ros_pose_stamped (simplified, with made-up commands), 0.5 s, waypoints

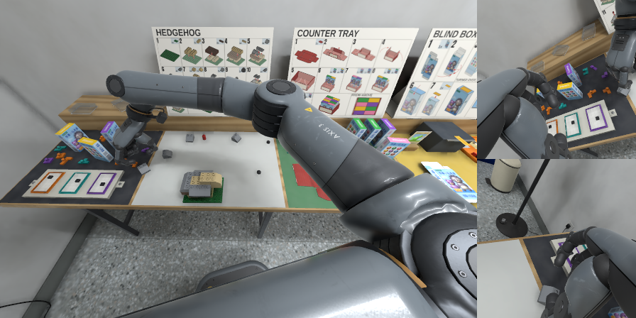R 528 210 91, -2 0 -100, -39 92 1, 23, tips 17 19 107, 26 73 109, 6 44 75, -13 40 67. L 399 387 304, 1 -1 -100, -100 -2 -1, 22, tips 18 -20 107, 26 -73 109, 6 -44 75, -13 -40 67. Head -14 51. Camera 124 -18 494, 61 -15 -77, -24 -97 0
right_pose: {position: {x: 0.5276, y: 0.2101, z: 0.0912}, orientation: {x: 0.198, y: -0.980, z: -0.002, w: 0.012}}
right_gripper: {position: 0.0228}
right_thumb: {thumb_x: 0.0173, thumb_y: 0.0192, thumb_z: 0.1075}
right_index: {index_x: 0.0264, index_y: 0.0731, index_z: 0.1092}
right_middle: {middle_x: 0.0056, middle_y: 0.0438, middle_z: 0.0748}
right_ring: {ring_x: -0.0131, ring_y: 0.0404, ring_z: 0.0667}
left_pose: {position: {x: 0.3987, y: 0.3865, z: 0.3038}, orientation: {x: 0.713, y: -0.701, z: 0.006, w: 0.001}}
left_gripper: {position: 0.0219}
left_thumb: {thumb_x: 0.0176, thumb_y: -0.0198, thumb_z: 0.1073}
left_index: {index_x: 0.0263, index_y: -0.0727, index_z: 0.1089}
left_middle: {middle_x: 0.0056, middle_y: -0.0438, middle_z: 0.0748}
left_ring: {ring_x: -0.0131, ring_y: -0.0402, ring_z: 0.0666}
head: {pan: -0.246, tilt: 0.884}

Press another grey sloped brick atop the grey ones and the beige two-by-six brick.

right_pose: {position: {x: 0.5468, y: 0.2396, z: 0.0519}, orientation: {x: 0.143, y: -0.990, z: -0.004, w: 0.005}}
right_gripper: {position: 0.0224}
right_thumb: {thumb_x: 0.0166, thumb_y: 0.0194, thumb_z: 0.1075}
right_index: {index_x: 0.0262, index_y: 0.0732, index_z: 0.1091}
right_middle: {middle_x: 0.0056, middle_y: 0.0440, middle_z: 0.0743}
right_ring: {ring_x: -0.0131, ring_y: 0.0404, ring_z: 0.0668}
left_pose: {position: {x: 0.3987, y: 0.3861, z: 0.3039}, orientation: {x: 0.713, y: -0.701, z: 0.006, w: 0.001}}
left_gripper: {position: 0.0224}
left_thumb: {thumb_x: 0.0177, thumb_y: -0.0199, thumb_z: 0.1073}
left_index: {index_x: 0.0259, index_y: -0.0721, index_z: 0.1088}
left_middle: {middle_x: 0.0056, middle_y: -0.0438, middle_z: 0.0744}
left_ring: {ring_x: -0.0133, ring_y: -0.0404, ring_z: 0.0670}
